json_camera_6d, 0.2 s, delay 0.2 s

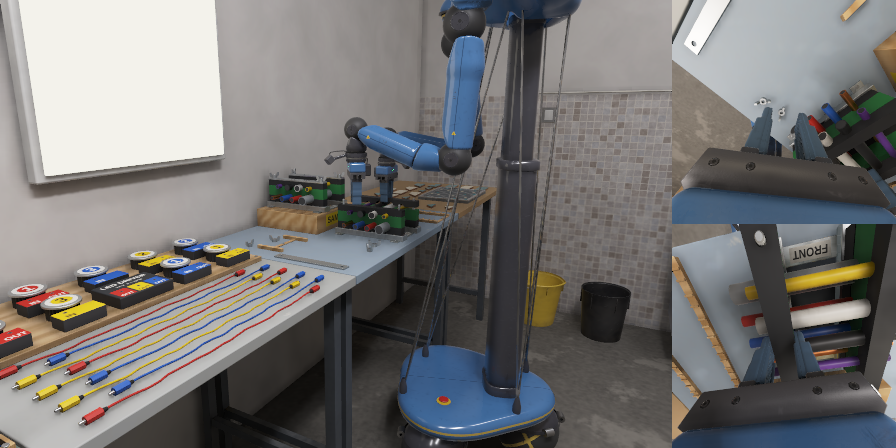R 190 -98 1841, 1 97 23, -51 20 -83, 30. L 65 -79 1582, 1 97 23, -7 -23 97, 34. Base. Camera 456, -1 -97 -23
{"right": {"position": [0.190, -0.098, 1.841], "rotation": [0.859, 0.113, -0.499, -0.511, 0.205, -0.835], "gripper": 0.030}, "left": {"position": [0.065, -0.079, 1.582], "rotation": [-0.998, 0.024, -0.065, -0.069, -0.234, 0.970], "gripper": 0.034}, "base": [0.000, 0.000, 0.000]}

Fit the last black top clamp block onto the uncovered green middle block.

{"right": {"position": [0.190, -0.088, 1.843], "rotation": [0.859, 0.113, -0.499, -0.511, 0.205, -0.835], "gripper": 0.045}, "left": {"position": [0.065, -0.079, 1.582], "rotation": [-0.998, 0.024, -0.065, -0.069, -0.234, 0.970], "gripper": 0.034}, "base": [0.000, 0.000, 0.000]}
